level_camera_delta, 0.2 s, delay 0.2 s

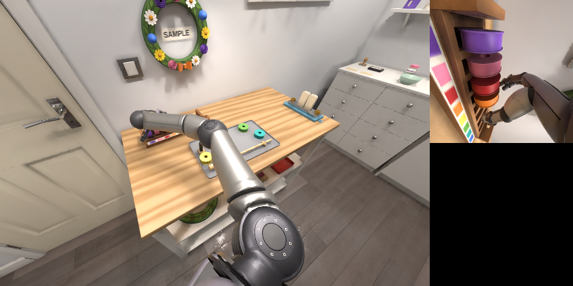R -234 441 586, 57 70 44, -54 -8 84, 64, tips 13 1 105, 20 78 105, 6 78 105, -8 34 55. Base. Head -50 45. Camera 517, 0 71 70, 100 0 0

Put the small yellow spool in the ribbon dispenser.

R542470461485467502501i500500500m500499500r500500500 B500500500
